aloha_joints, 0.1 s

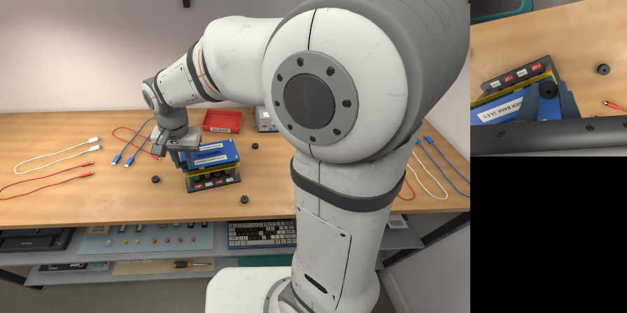R joints -41 10 113 0 57 -135, 394 286 120, 1 0 -100, 8 100 0, 24. Torso joints 372. Base. Camera 3 149 582, 67 -1 -74, -1 -100 0
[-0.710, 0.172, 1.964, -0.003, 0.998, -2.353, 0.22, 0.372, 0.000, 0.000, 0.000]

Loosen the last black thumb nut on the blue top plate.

[-0.711, 0.172, 1.965, 0.000, 0.997, -2.659, 0.35, 0.372, 0.000, 0.000, 0.000]
